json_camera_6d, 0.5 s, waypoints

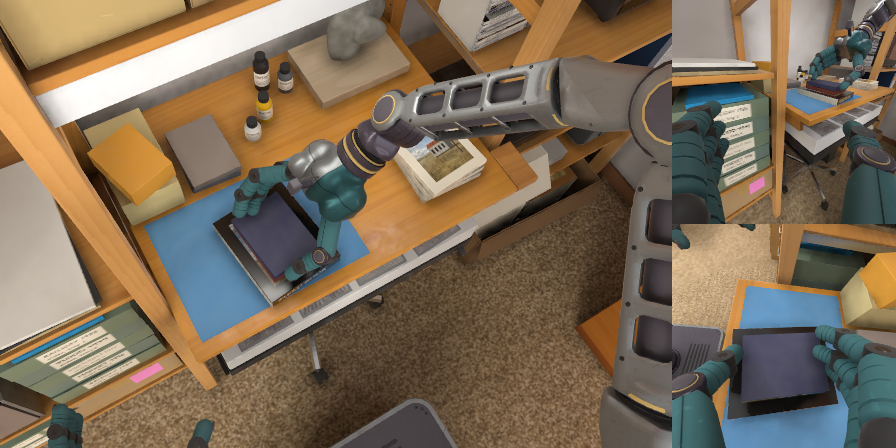R -122 17 1184, -66 54 53, -52 -83 20, 122, tips 0 -86 232, 37 65 235, 0 64 234, -37 87 234. L -346 352 1050, 7 -87 48, 100 8 -1, 202, tips 0 120 232, 37 -117 234, 0 -117 234, -37 -117 234. Camera 1173, 6 -42 -91
{"right": {"position": [-0.122, 0.017, 1.184], "rotation": [-0.543, 0.145, -0.827, -0.525, -0.828, 0.200], "gripper": 0.122, "thumb": [0.000, -0.086, 0.232], "index": [0.037, 0.065, 0.235], "middle": [0.000, 0.064, 0.234], "ring": [-0.037, 0.087, 0.234]}, "left": {"position": [-0.346, 0.352, 1.050], "rotation": [0.030, -0.482, -0.876, 0.997, 0.076, -0.008], "gripper": 0.202, "thumb": [0.000, 0.120, 0.232], "index": [0.037, -0.117, 0.234], "middle": [0.000, -0.117, 0.234], "ring": [-0.037, -0.117, 0.234]}}

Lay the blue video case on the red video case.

{"right": {"position": [-0.121, 0.017, 1.186], "rotation": [-0.544, 0.149, -0.826, -0.523, -0.830, 0.195], "gripper": 0.125, "thumb": [0.000, -0.088, 0.232], "index": [0.037, 0.068, 0.235], "middle": [0.000, 0.067, 0.234], "ring": [-0.037, 0.090, 0.234]}, "left": {"position": [-0.346, 0.352, 1.050], "rotation": [0.031, -0.481, -0.876, 0.997, 0.077, -0.007], "gripper": 0.202, "thumb": [0.000, 0.120, 0.232], "index": [0.037, -0.117, 0.234], "middle": [0.000, -0.117, 0.234], "ring": [-0.037, -0.117, 0.234]}}
